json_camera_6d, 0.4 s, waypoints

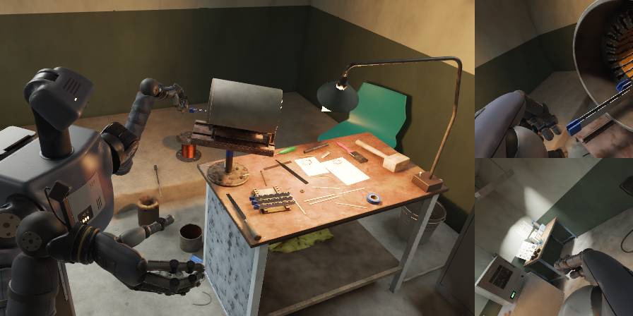R -92 142 681, 85 -14 51, 49 58 -65, 96, tips 15 -12 123, 21 106 124, 4 106 125, -13 107 122, -28 104 102. L -230 -212 1762, 31 68 66, -28 73 -62, 16, tips 15 -31 124, 21 -62 125, 4 -62 125, -13 -63 122, -28 -65 110. Base. Camera 1135, 7 -84 -54
{"right": {"position": [-0.092, 0.142, 0.681], "rotation": [0.206, -0.804, -0.557, 0.492, 0.577, -0.651], "gripper": 0.096, "thumb": [0.015, -0.012, 0.123], "index": [0.021, 0.106, 0.124], "middle": [0.004, 0.106, 0.125], "ring": [-0.013, 0.107, 0.122], "little": [-0.028, 0.104, 0.102]}, "left": {"position": [-0.230, -0.212, 1.762], "rotation": [0.908, -0.013, -0.419, -0.277, 0.732, -0.623], "gripper": 0.016, "thumb": [0.015, -0.031, 0.124], "index": [0.021, -0.062, 0.125], "middle": [0.004, -0.062, 0.125], "ring": [-0.013, -0.063, 0.122], "little": [-0.028, -0.065, 0.110]}, "base": [0.000, 0.000, 0.000]}

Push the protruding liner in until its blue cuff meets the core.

{"right": {"position": [-0.091, 0.143, 0.681], "rotation": [0.207, -0.804, -0.557, 0.492, 0.578, -0.651], "gripper": 0.096, "thumb": [0.015, -0.012, 0.123], "index": [0.021, 0.106, 0.124], "middle": [0.004, 0.106, 0.125], "ring": [-0.013, 0.107, 0.122], "little": [-0.028, 0.104, 0.102]}, "left": {"position": [-0.234, -0.201, 1.767], "rotation": [0.905, -0.018, -0.425, -0.283, 0.720, -0.634], "gripper": 0.016, "thumb": [0.015, -0.032, 0.125], "index": [0.021, -0.062, 0.125], "middle": [0.004, -0.062, 0.125], "ring": [-0.013, -0.064, 0.122], "little": [-0.028, -0.065, 0.110]}, "base": [0.000, 0.000, 0.000]}
